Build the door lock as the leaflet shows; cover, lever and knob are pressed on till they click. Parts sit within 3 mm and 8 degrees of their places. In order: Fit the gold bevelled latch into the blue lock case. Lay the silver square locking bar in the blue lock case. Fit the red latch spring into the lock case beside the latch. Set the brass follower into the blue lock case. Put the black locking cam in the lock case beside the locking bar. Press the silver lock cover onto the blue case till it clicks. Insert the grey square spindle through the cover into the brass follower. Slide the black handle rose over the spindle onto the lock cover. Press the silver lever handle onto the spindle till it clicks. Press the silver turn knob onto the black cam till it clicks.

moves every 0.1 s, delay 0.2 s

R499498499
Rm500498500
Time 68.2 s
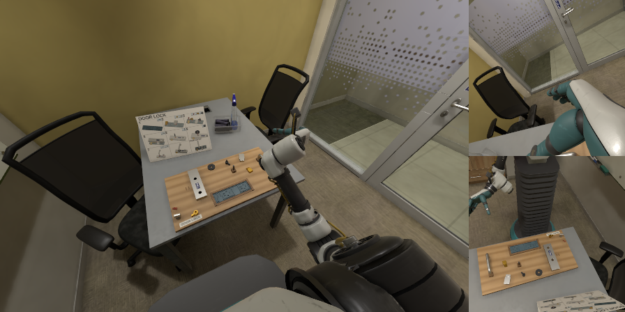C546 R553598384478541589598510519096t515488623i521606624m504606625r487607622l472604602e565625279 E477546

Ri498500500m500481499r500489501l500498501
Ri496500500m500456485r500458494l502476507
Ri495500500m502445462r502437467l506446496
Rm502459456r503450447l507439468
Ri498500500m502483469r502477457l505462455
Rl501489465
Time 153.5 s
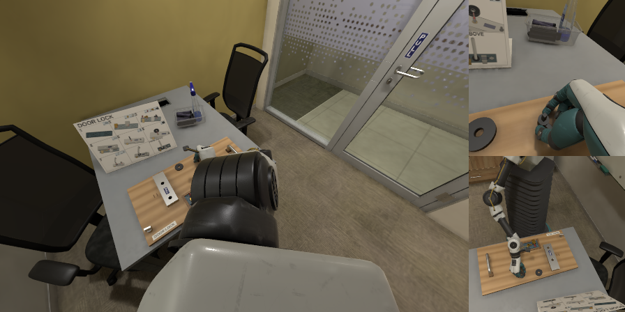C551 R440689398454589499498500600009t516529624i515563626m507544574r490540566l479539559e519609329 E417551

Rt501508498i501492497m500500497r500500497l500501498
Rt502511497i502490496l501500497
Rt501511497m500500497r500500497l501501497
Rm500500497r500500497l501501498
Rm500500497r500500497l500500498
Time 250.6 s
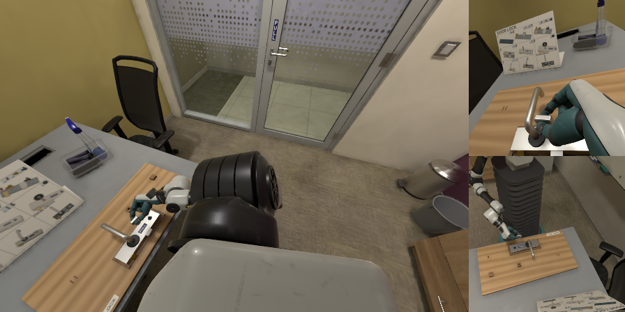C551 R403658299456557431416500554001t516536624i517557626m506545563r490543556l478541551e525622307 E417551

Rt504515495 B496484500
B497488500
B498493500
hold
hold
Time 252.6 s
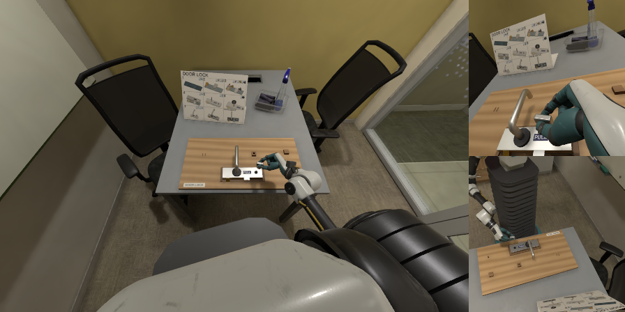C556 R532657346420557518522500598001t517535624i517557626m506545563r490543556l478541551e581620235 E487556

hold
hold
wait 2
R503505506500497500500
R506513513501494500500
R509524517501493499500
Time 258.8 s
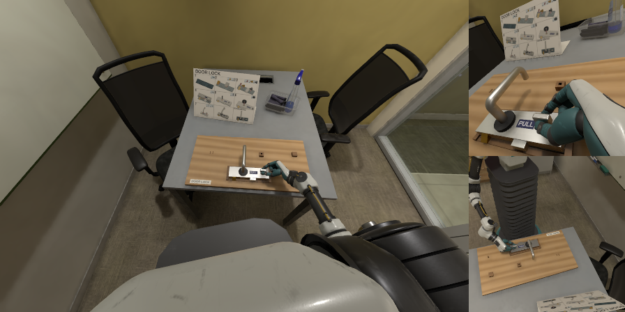C556 R536680350418556510510496599001t519535624i517556625m506545563r490543556l478541551e577623247 E489556

Rt501496500i500505500
hold
hold
Ri500502500
R499498500t499496500i500506500m500500502r500499502l500499501
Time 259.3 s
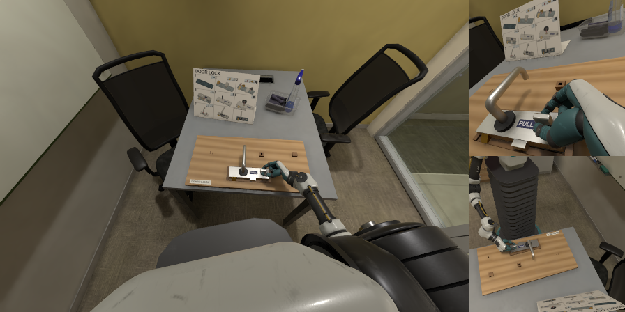C556 R536680349418556510510496599007t520530624i517560625m506545563r490543556l478541551e577623246 E489556

R499493500t497484500i499518500m500499506r500498504l500499503
R499487500t496484500r500496505
R499480500m500500506r500499506l501499505
R499475497t498495500i499504500m500500505r500500504
R498471483m500499505r500501503l500500503
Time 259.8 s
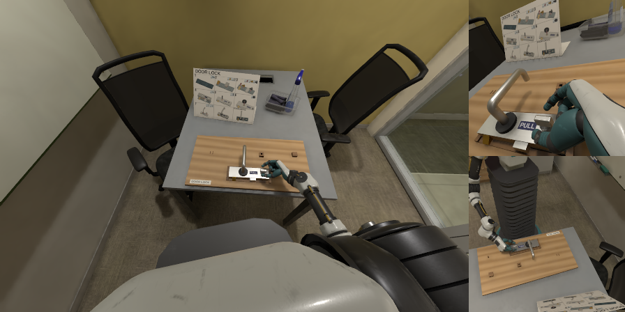C556 R536678349418556510510497599027t518518625i516576626m506544568r490541559l478540553e578623245 E489556

R497468467t499500500r500500502l500500502
R496466458500500500500t499500500r500500502l500500502
R495466458
R495471464r500500501
R496478473
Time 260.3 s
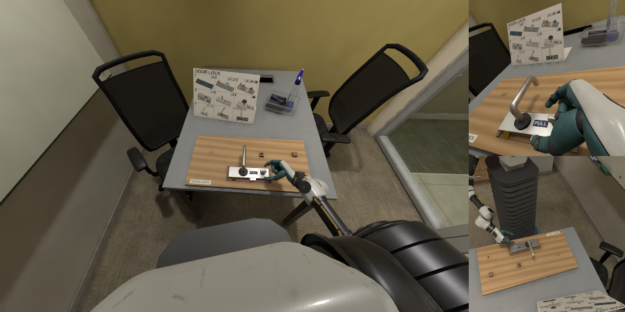C556 R535664339418557510510497599033t516513625i515580626m506543574r490541565l478540558e587617233 E489556

R497487486l501499501
hold
hold
hold
hold
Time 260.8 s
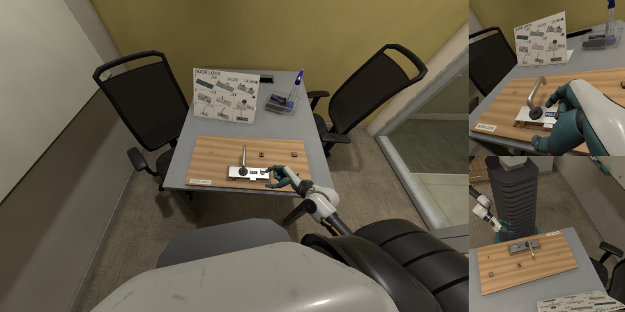C556 R534654327418557511510496599034t515513625i515580626m506543574r490541566l479539560e594609223 E489556

hold
hold
hold
hold
hold
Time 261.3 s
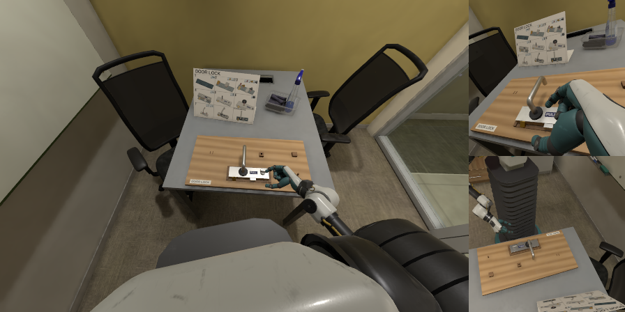C556 R534654327418557510510496599034t515513625i515580626m506543574r490541566l479539560e594609223 E489556

hold
hold
hold
hold
hold
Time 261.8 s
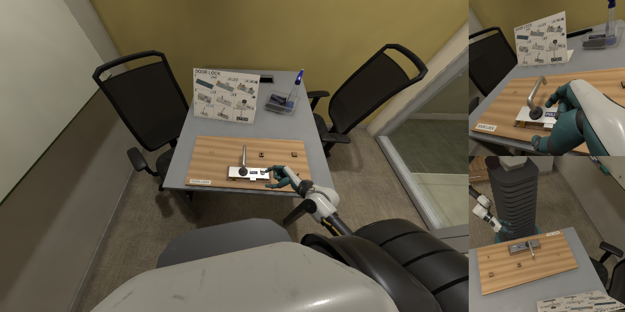C556 R534654327418557510510497599034t515513625i515580626m506543574r490541566l479539560e594609223 E489556

done
